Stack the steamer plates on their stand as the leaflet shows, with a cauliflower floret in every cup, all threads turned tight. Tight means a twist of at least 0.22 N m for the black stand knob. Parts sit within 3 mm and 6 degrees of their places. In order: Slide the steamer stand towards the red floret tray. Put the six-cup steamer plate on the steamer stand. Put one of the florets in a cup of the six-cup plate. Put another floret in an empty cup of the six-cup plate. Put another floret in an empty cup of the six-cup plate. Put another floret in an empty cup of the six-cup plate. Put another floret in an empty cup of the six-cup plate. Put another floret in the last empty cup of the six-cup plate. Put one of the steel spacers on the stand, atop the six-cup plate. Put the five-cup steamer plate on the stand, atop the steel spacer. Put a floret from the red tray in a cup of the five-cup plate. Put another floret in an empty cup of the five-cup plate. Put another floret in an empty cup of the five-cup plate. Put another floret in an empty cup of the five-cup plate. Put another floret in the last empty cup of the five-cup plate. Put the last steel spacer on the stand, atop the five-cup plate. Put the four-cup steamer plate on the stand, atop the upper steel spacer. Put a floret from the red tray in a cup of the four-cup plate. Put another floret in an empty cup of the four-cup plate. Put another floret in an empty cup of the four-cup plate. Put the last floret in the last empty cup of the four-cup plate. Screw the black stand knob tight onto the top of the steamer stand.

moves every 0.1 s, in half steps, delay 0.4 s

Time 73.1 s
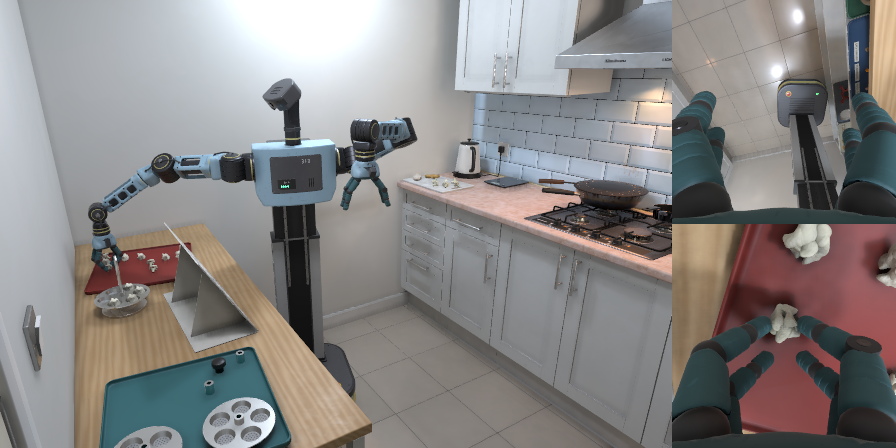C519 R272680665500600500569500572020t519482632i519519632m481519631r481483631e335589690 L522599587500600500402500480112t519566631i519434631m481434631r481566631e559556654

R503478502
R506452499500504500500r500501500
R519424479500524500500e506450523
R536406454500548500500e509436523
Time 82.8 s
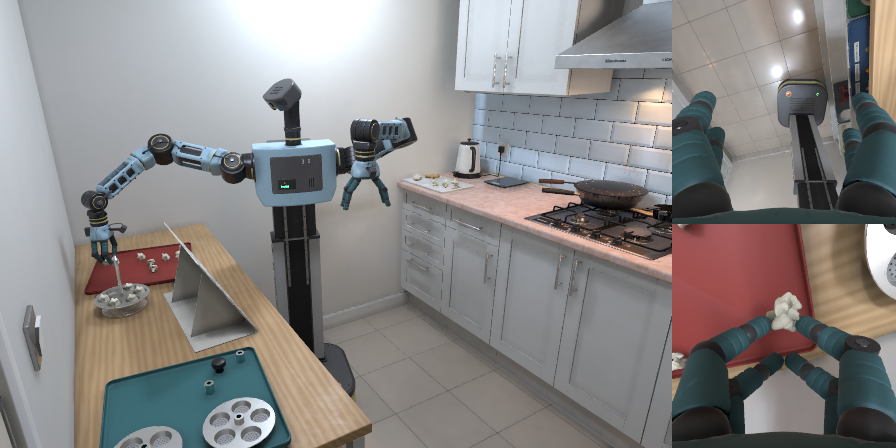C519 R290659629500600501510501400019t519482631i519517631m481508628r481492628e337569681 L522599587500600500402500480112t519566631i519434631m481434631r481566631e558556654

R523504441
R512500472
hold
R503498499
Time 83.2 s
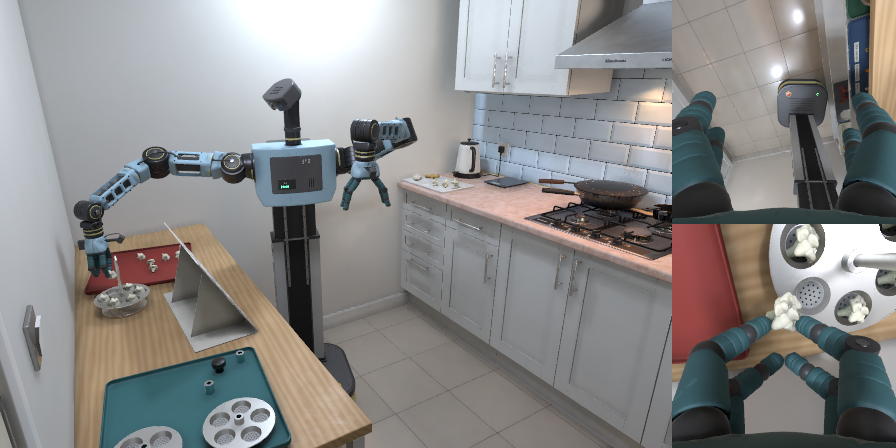C519 R298661604500600501526501403019t519482631i519517631m481508628r481492628e335579667 L522599587500600500402500480112t519566631i519434631m481434631r481566631e559556654

hold
hold
R502520501500494500500
R500540500500490500500
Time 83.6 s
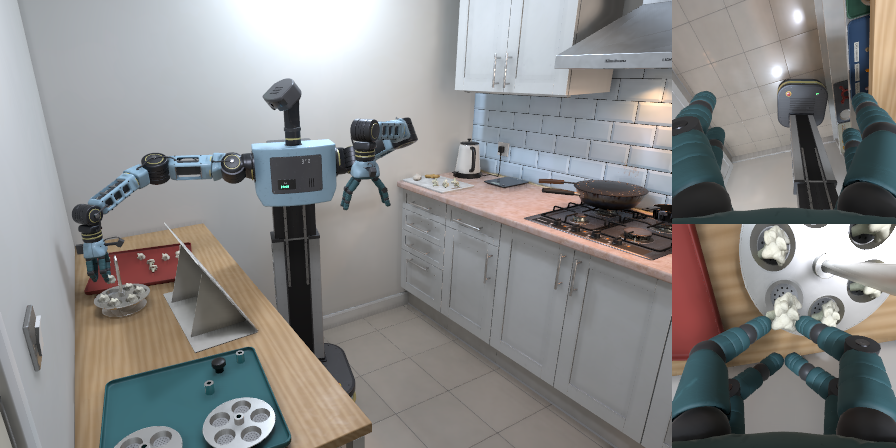C519 R300661598500600500529500404019t519482631i519517631m481508628r481492628e335583663 L522599588500600500402500480112t519566631i519434631m481434631r481566631e559556654

R500558500500490500500
R502562501t500505498i500492497
R501546503499496502500t500502499i500497499
Rt500499500i500501500m500501500r500499500
Rt500497500i500503500m500503500r500497500
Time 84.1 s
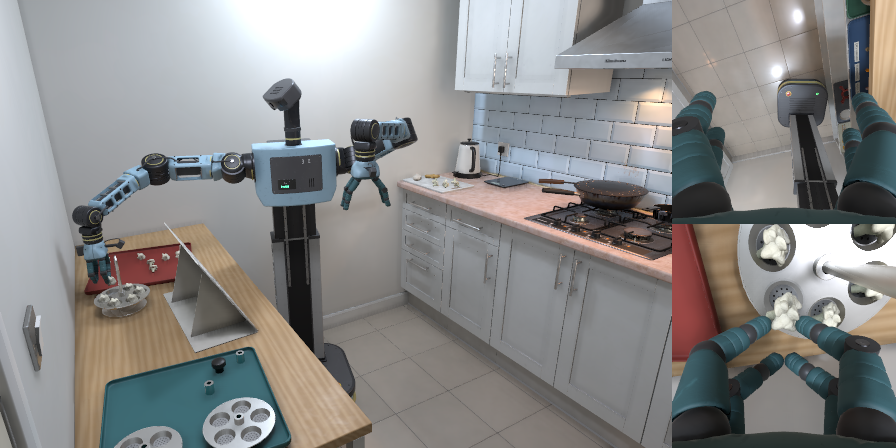C519 R300663598500600500531500405019t519482631i519517631m481508628r481492628e336584662 L522599588500600500402500480112t519566631i519434631m481434631r481566631e559556654

Rt500495500i500505500m500506500r500494500
Rt500493500i500507500m500511502r500488502
Rt500497500i500504500m500512502r500488502
Rm500510502r500490502
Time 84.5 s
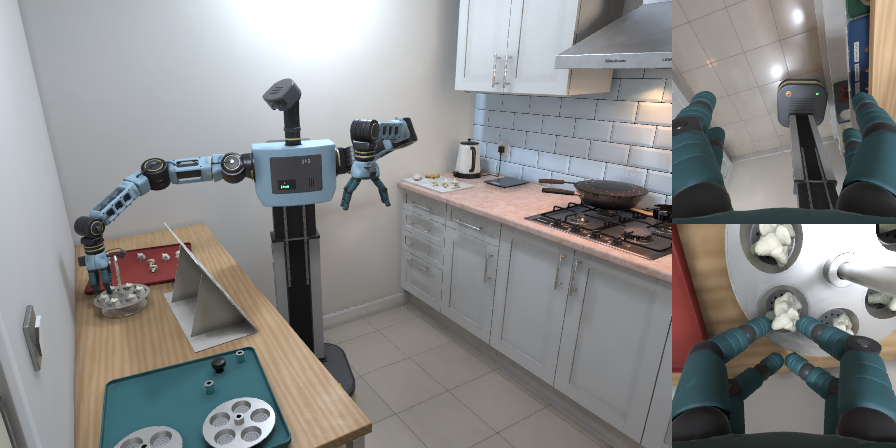C519 R300672597500600500534500406021t519481631i519518631m481508628r481492628e336588659 L522599587500600500402500480112t519566631i519434631m481434631r481566631e559556654

R503494502
R503476502m500503501r500497501
R503452507500498500500m500502501r500498501
R498426528497482505500
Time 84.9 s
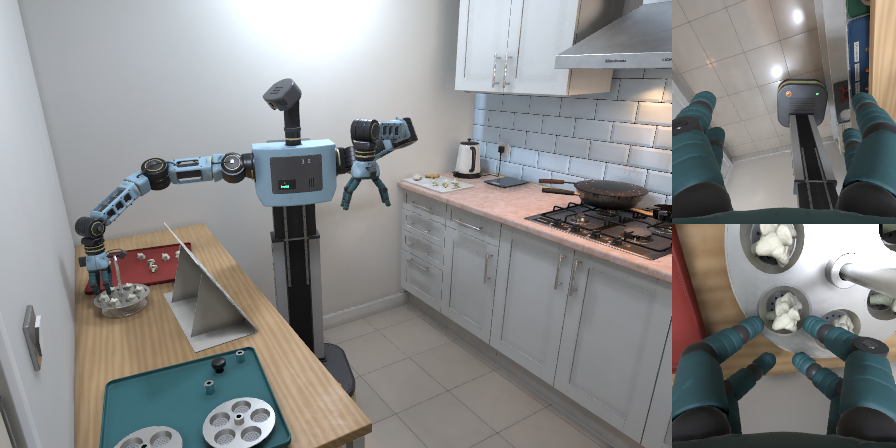C519 R300672598500600500534500406033t519475631i519524631m481517629r481482629e336588659 L522599588500600500402500480112t519566631i519434631m481434631r481566631e559556654

R493408558495462511500t500499500i500501500m500502501r500498501e493426575
R487402595491434518500m500501500r500499500e500400608
R483402626487414520500m500501500
R480408645482402519500
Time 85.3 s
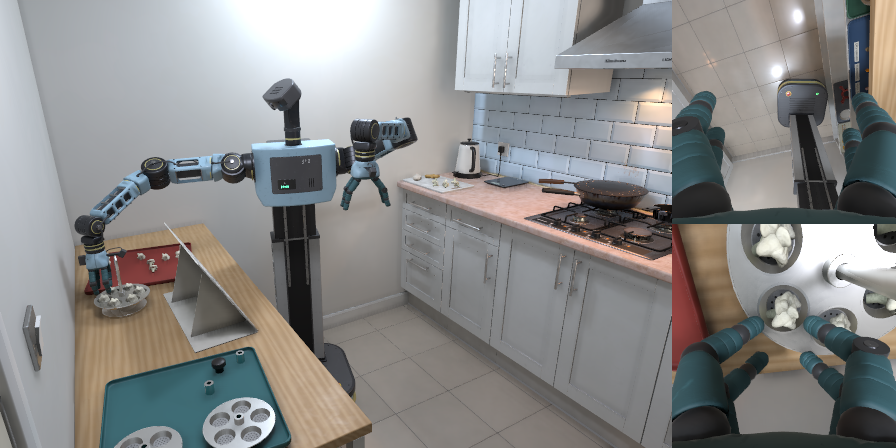C519 R300670598500600500535500406032t519476631i519524631m481523631r481477631e336587660 L522599587500600500402500480112t519566631i519434631m481434631r481566631e559556654

R480412652479396517500
R480414655476394515500e553470675
R477416656472394513500e558510672
R477418656470394509500e558546657
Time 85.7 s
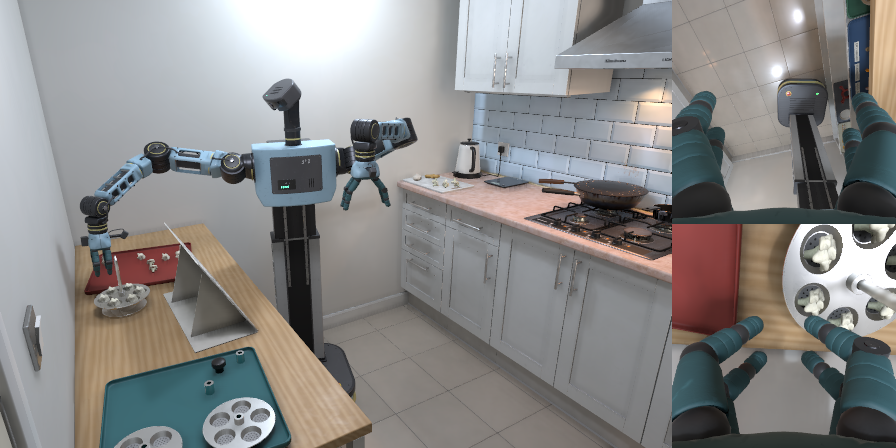C519 R298655608492600494559500419034t519475631i519525631m481525631r481475631e336572675 L522599587500600500402500480112t519566631i519434631m481434631r481566631e559556654

R476420655471392504500e548576626
R476422650469394499500e531610591
R476426643472400495500e509602547
R482440620476416493500
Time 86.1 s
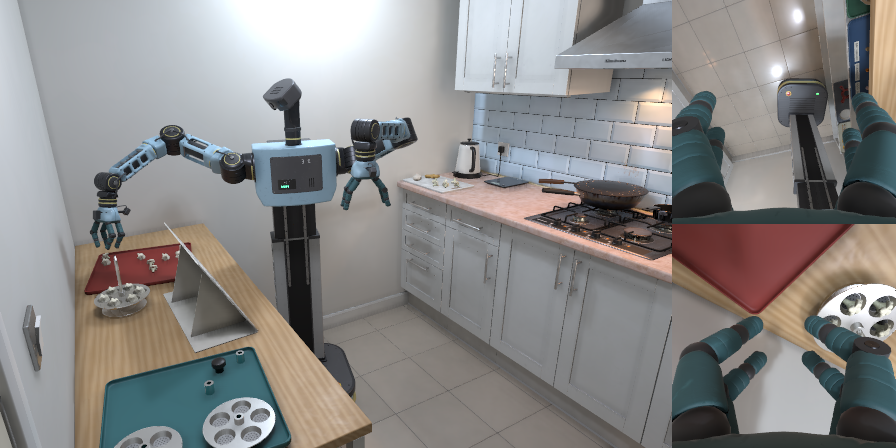C519 R294641631491597477593500463034t519475631i519525631m481525631r481475631e343564702 L522599588500600500402500480112t519566631i519434631m481434631r481566631e558556654

R489456591480436494500
R497472555489460495500
R500484529494478498500
hold
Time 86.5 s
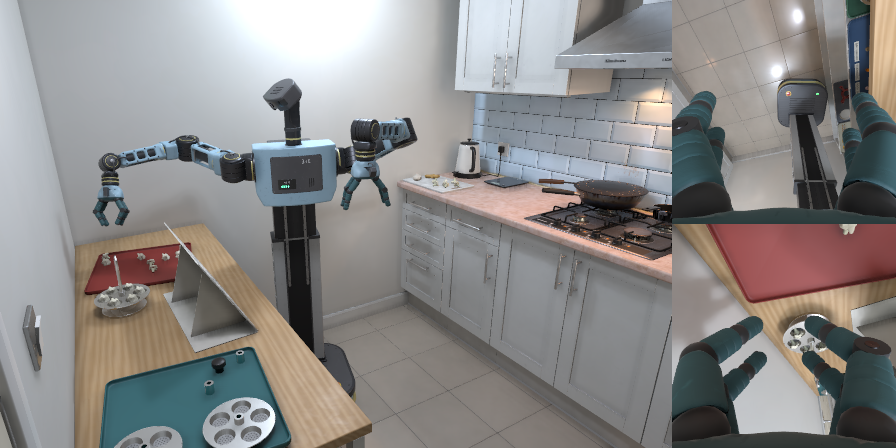C519 R291629653507592461598500517034t519475631i519525631m481525631r481475631e349577719 L522599588500600500402500480112t519566631i519434631m481434631r481566631e558556654

hold
R501498503
hold
hold
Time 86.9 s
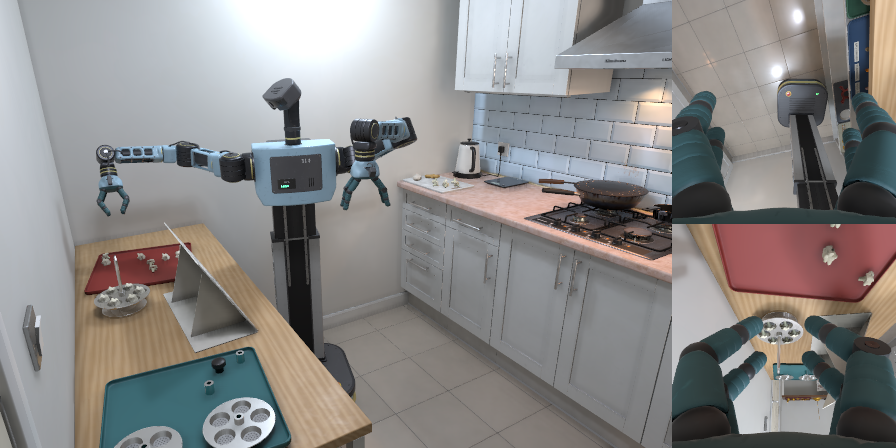C519 R289623664521588457590500544034t519475631i519525631m481525631r481475631e348582718 L522599588500600500402500480112t519566631i519434631m481434631r481566631e559556654

B502501500
B507502500
B512504500
B518505500
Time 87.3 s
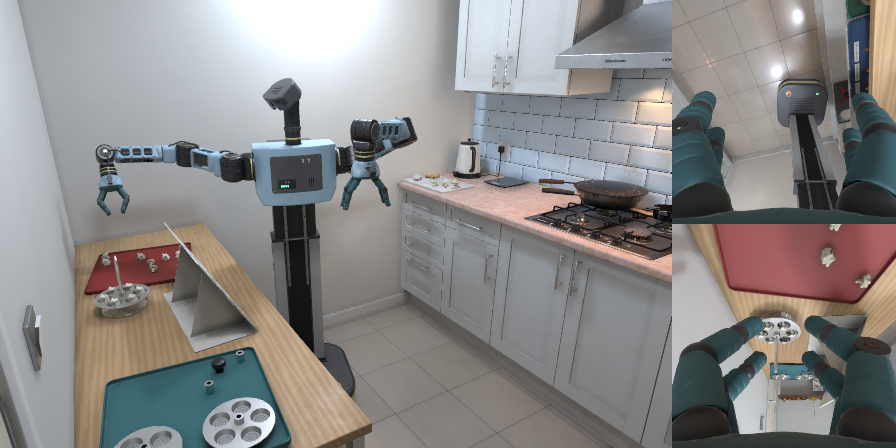C519 R289623665521588457589501545034t519475631i519525631m481525631r481475631e348582718 L522599588500600500402500480112t519566631i519434631m481434631r481566631e559556654

B523507500
B528508500
B532510500
B536511500
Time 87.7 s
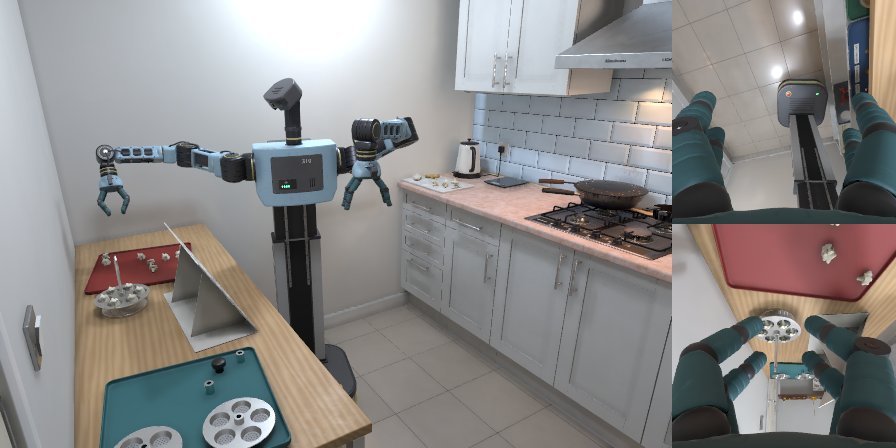C519 R290623662521588457589501545034t519475631i519525631m481525631r481475631e349581715 L523599585500600500402500480112t519566631i519434631m481434631r481566631e560556651

B541513500
B545514500
B550516500
B553516500
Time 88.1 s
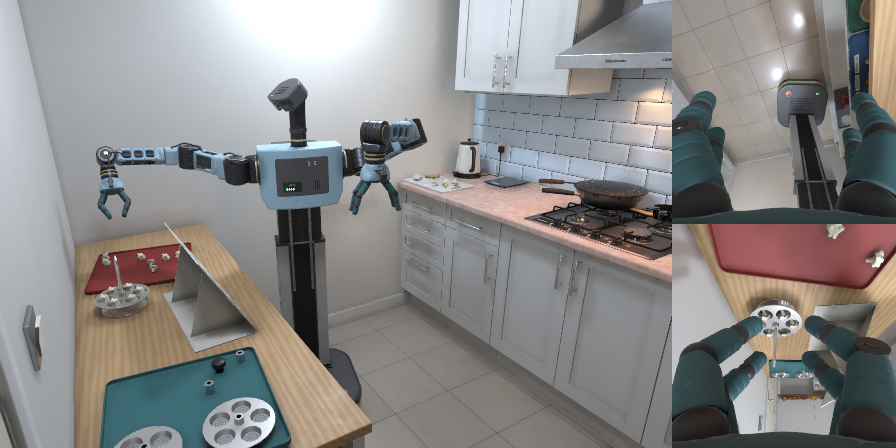C519 R296623651521588457589501545034t519475631i519525631m481525631r481475631e354581706 L529599574500600500402500480112t519566631i519434631m481434631r481566631e565556642

B556517500
B559518500
B562520499
B565520499
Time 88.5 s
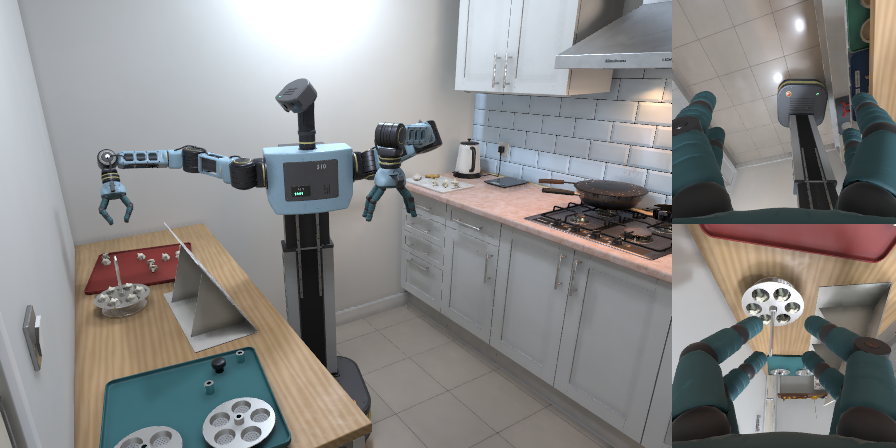C519 R306623634521588457589501545034t519475631i519525631m481525631r481475631e363581689 L539599557500600500402500480112t519566631i519434631m481434631r481566631e574556625

B567520500
B568521500
B569522500
B570522500
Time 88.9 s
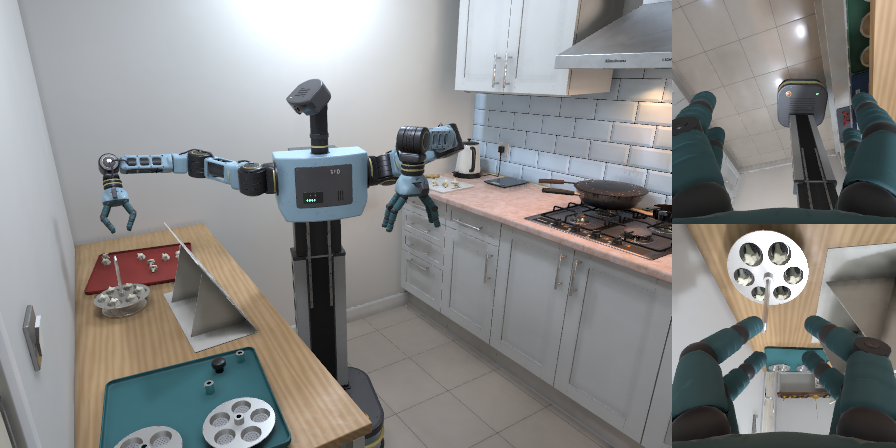C519 R318623612521588457589500545034t519475631i519525631m481525631r481475631e375581667 L551599534500600500402500480112t519566631i519434631m481434631r481566631e586556603

B571522500
B571522500
B571522500
B570521500
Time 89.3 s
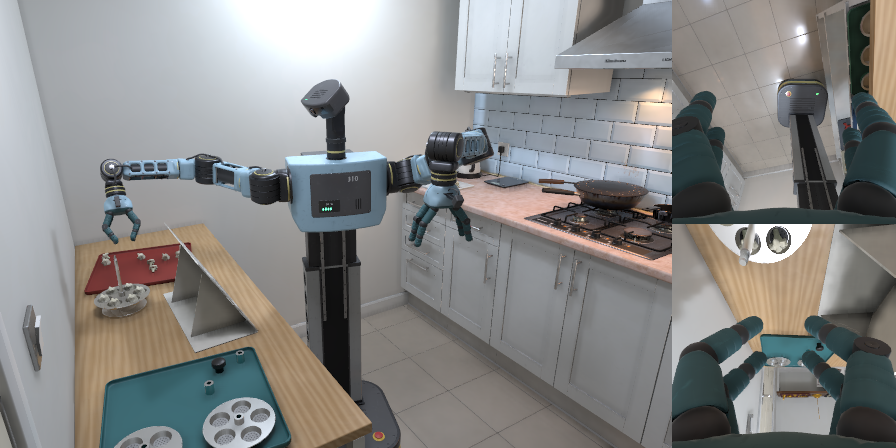C519 R332623586521588457589501545034t519475631i519525631m481525631r481475631e389581642 L565599508500600500402500480112t519566631i519434631m481434631r481566631e600556577

B569521500
B567521500
B566521499
B564519499
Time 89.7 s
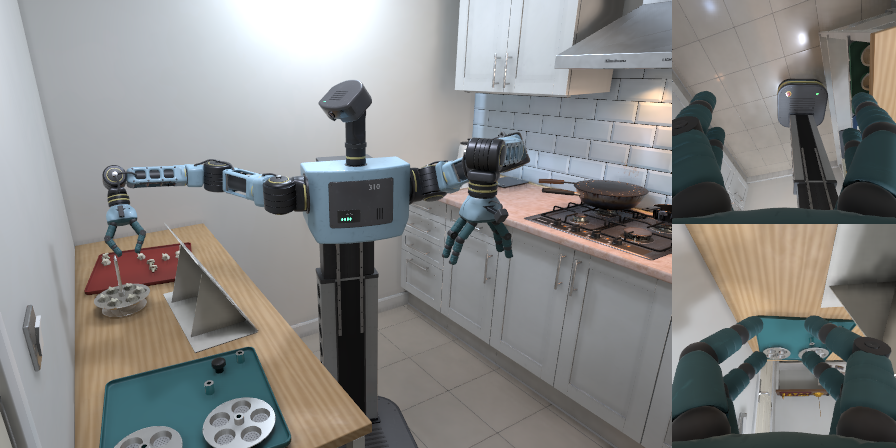C519 R347623559521588457589501545034t519475631i519525631m481525631r481475631e404581615 L579599481500600500402500480112t519566631i519434631m481434631r481566631e614556551

B561519500
B558518500
B555517500
B551515500
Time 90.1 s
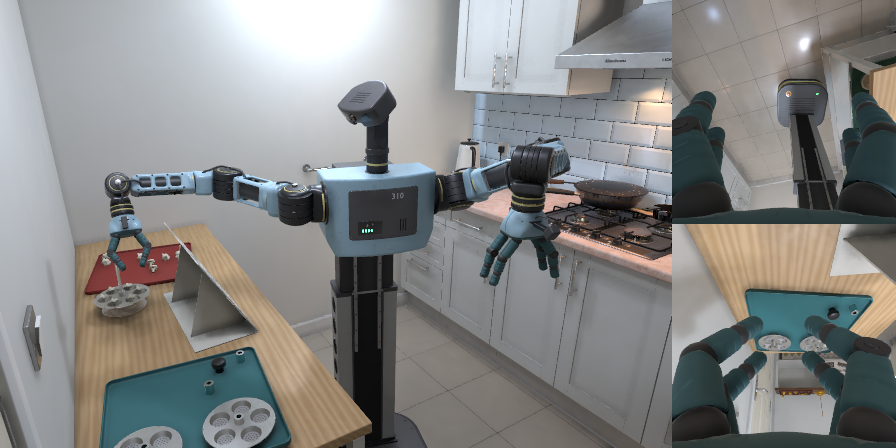C519 R360623534521588457589501545034t519475631i519525631m481525631r481475631e418581590 L593599456500600500402500481112t519566631i519434631m481434631r481566631e628556525

B547515500
B543514500
B540512500
B535510500
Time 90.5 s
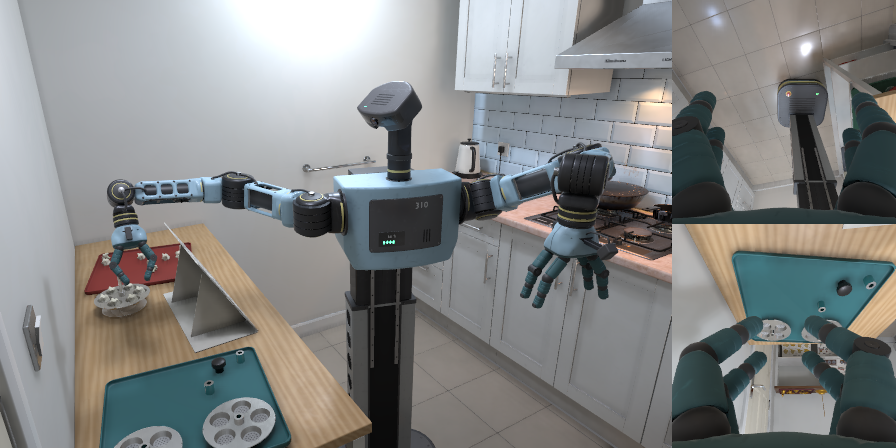C519 R372623512521588457589501545034t519475631i519525631m481525631r481475631e429582568 L605599434500600500402500481112t519566631i519434631m481434631r481566631e640556503

B530509500
B525508500
B520507500
B515505500
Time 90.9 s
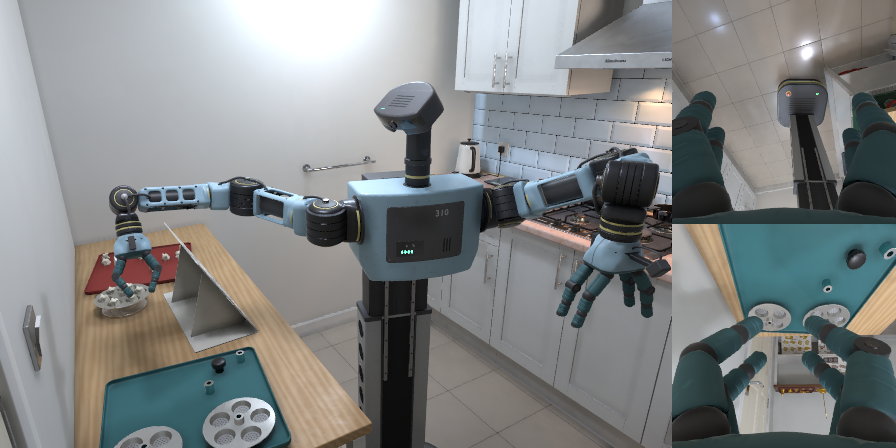C519 R381623496521588457589501545034t519475631i519525631m481525631r481475631e439582551 L613599419500600500402500481112t519566631i519434631m481434631r481566631e649556486

B510503500
hold
hold
hold
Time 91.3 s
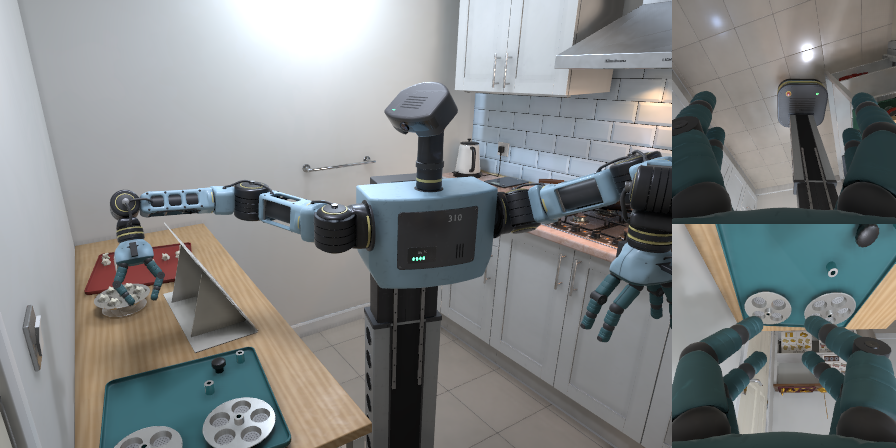C519 R385623488521588457589500545034t519475631i519525631m481525631r481475631e444582541 L618599410500600500402500481112t519566631i519434631m481434631r481566631e654556476

hold
hold
hold
hold
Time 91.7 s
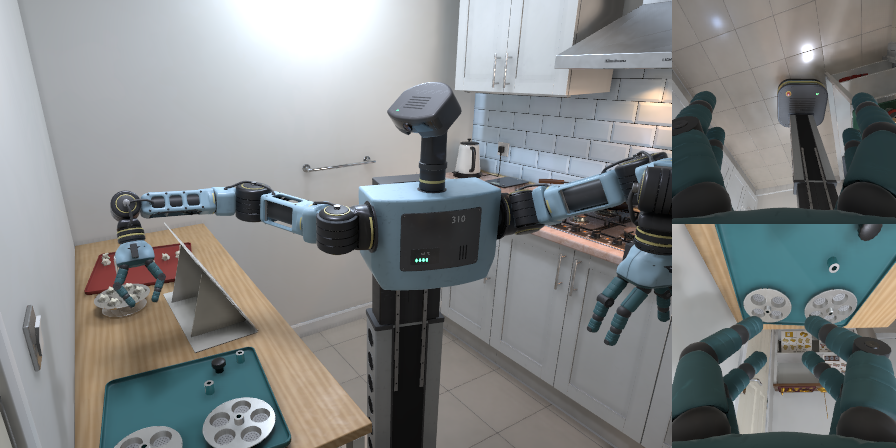C519 R386623486521588457589501545034t519475631i519525631m481525631r481475631e445582539 L619599408500600500402500481112t519566631i519434631m481434631r481566631e656556474

hold
hold
R514516497497488498500
R531536487492474494500
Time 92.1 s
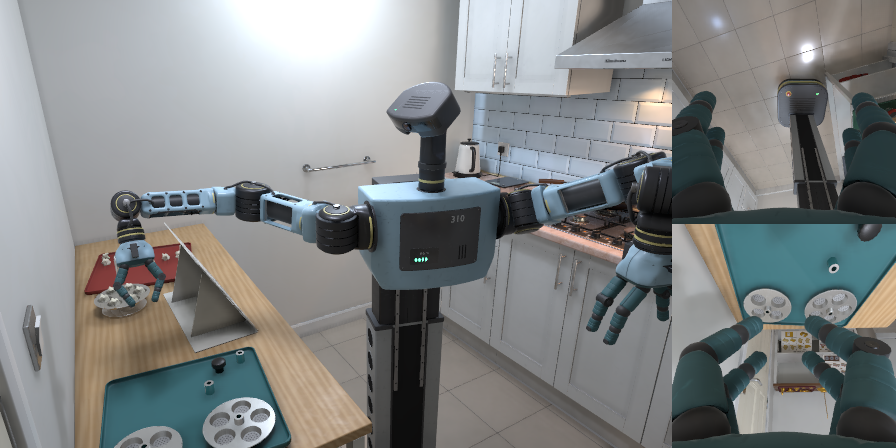C519 R386623486521588457589501545034t519475631i519525631m481525631r481475631e445581539 L619599408500600500402500481112t519566631i519434631m481434631r481566631e656556474

R554572473483450489500
R573602462478430483500
R589630461477414477500
R595644465477408473500e465550441
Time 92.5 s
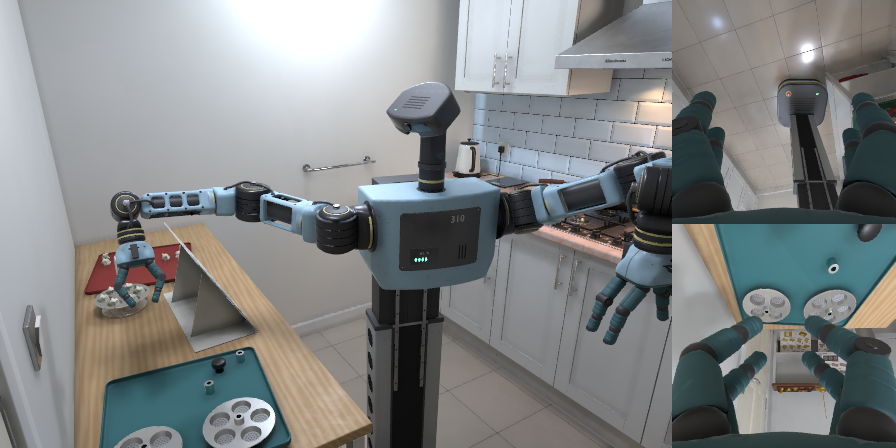C519 R387624486522588457588500547034t519475631i519525631m481525631r481475631e445582539 L619599408500600500402500481112t519566631i519434631m481434631r481566631e656556474

R594650486482412473500e467540437
R584644508485424476500
R565620529491444482500
R543588536495462489500
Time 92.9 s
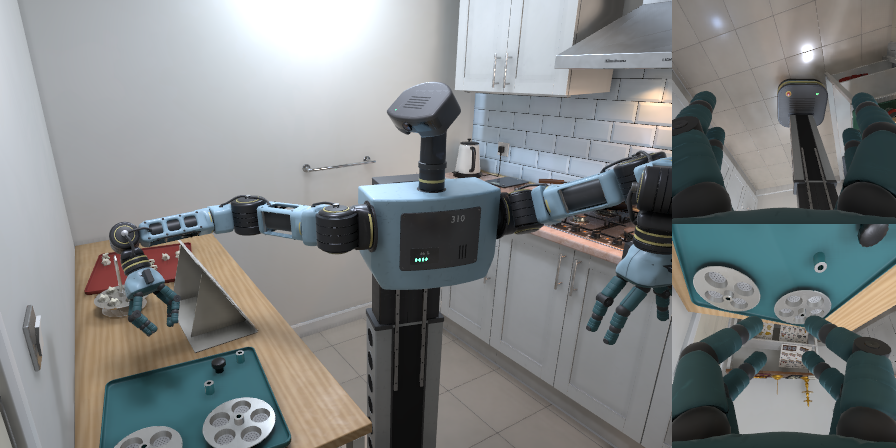C519 R396637481541581459570500571034t519475631i519525631m481525631r481475631e443590536 L619599408500600500402500481112t519566631i519434631m481434631r481566631e656556474

R525552531
hold
hold
hold
